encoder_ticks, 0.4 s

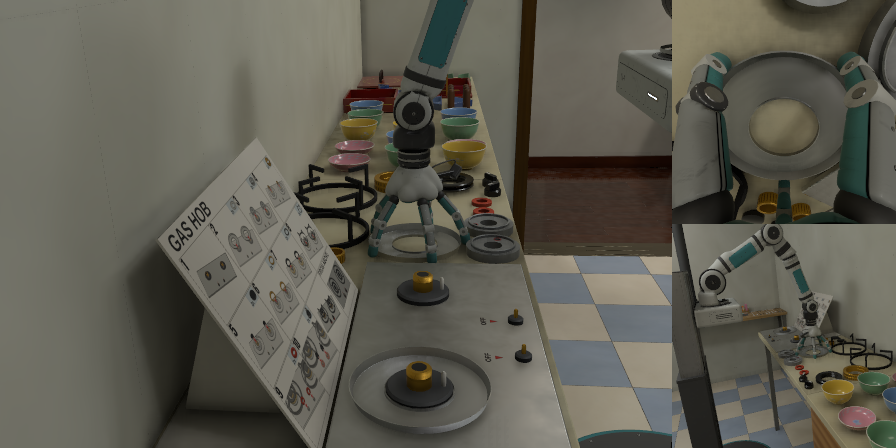R joints -2 52 108 0 20 -72, 536 15 11, 0 0 -100, 28 96 0, 158, tips 0 -95 144, 91 -30 144, 56 77 144, -55 77 144, -90 -29 143. Torso joints 840. Base. Camera 505 1265 521, 13 -93 -35, -99 -13 -4
2029,2640,3281,2051,2271,1224,158,0,-95,144,91,-30,144,56,77,144,-55,77,144,-90,-29,143,840,0,0,2048

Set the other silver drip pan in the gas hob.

2029,2632,3285,2051,2275,1225,155,0,-78,148,64,-21,151,41,56,150,-39,54,151,-66,-22,150,840,0,0,2048
